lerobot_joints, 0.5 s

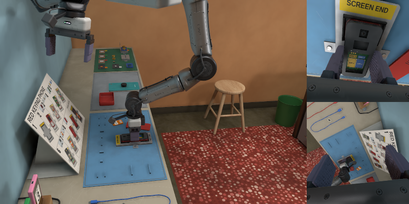R joints 72 -11 -74 69 -125 100 41, 527 168 517, 19 -3 -98, 52 -84 13, 94. L joints -6 19 -54 83 6 -64 9, 189 108 31, 0 0 -100, -70 -71 0, 49. Torso joints 680. Base. Camera 981 804 771, -71 -53 -48, -61 80 2
{"right_j1.pos": 72.4, "right_j2.pos": -11.3, "right_j3.pos": -73.8, "right_j4.pos": 69.5, "right_j5.pos": -125.0, "right_j6.pos": 100.2, "right_j7.pos": 41.2, "right_grip.pos": 100, "left_j1.pos": -6.3, "left_j2.pos": 18.8, "left_j3.pos": -54.0, "left_j4.pos": 83.3, "left_j5.pos": 6.3, "left_j6.pos": -64.1, "left_j7.pos": 8.7, "left_grip.pos": 52, "t1.pos": 679.7, "forward.pos": 0.0, "left.pos": 0.0, "turn_left.pos": 0.0}

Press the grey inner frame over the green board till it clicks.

{"right_j1.pos": 72.5, "right_j2.pos": -11.1, "right_j3.pos": -73.7, "right_j4.pos": 69.7, "right_j5.pos": -124.9, "right_j6.pos": 100.5, "right_j7.pos": 41.2, "right_grip.pos": 100, "left_j1.pos": -5.7, "left_j2.pos": 17.5, "left_j3.pos": -54.1, "left_j4.pos": 79.1, "left_j5.pos": 6.2, "left_j6.pos": -61.4, "left_j7.pos": 8.4, "left_grip.pos": 47, "t1.pos": 678.1, "forward.pos": -0.1, "left.pos": 0.0, "turn_left.pos": 0.0}
